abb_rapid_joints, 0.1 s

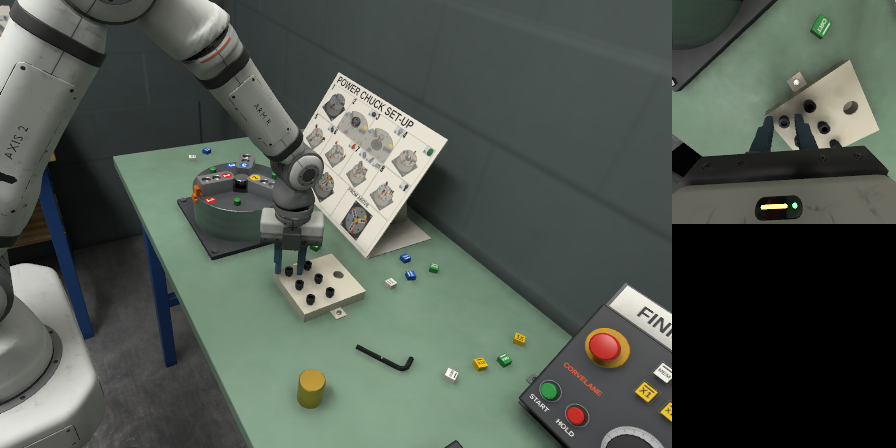R joints 3 27 116 0 36 -59, 527 -27 902, 0 0 -100, 82 -57 0, 30. Torso joints 493. Base. Camera 146 -556 1474, 55 60 -58, 79 -61 12
MoveAbsJ [3.3,27.4,116.3,0.0,36.1,-58.5], vmax, fine, tool0;
g_MoveTo 29.9;
Set_torso [492.9];
Set_base [0.0,0.0,0.0];

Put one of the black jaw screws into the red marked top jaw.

g_MoveTo 0.0;
Set_base [-0.1,0.0,0.0];
